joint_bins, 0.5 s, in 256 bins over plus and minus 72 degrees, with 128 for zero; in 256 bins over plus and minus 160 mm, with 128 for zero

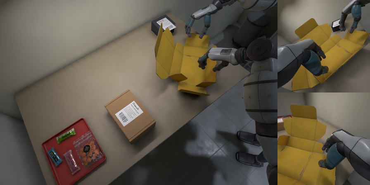R joints 60 51 -33 90 73 -55 24, 799 -316 94, -4 48 -87, 100 5 -2, 45, tips 22 25 153, 30 90 154, 6 91 155. L joints 72 22 -60 111 23 -87 56, 694 -84 115, 4 -7 -100, -98 19 -6, 35, tips 21 -30 153, 30 -86 154, 6 -86 154. Torso joints 469. Base. Camera 867 478 776, 18 -42 -89, -95 -31 -4

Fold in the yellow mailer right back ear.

128 128 128 128 128 128 128 97 128 128 128 128 128 128 128 128 128 123 121 120 129 107 110 150 76 128 128 128 128 128 128 128 128 128 127 128 128 128
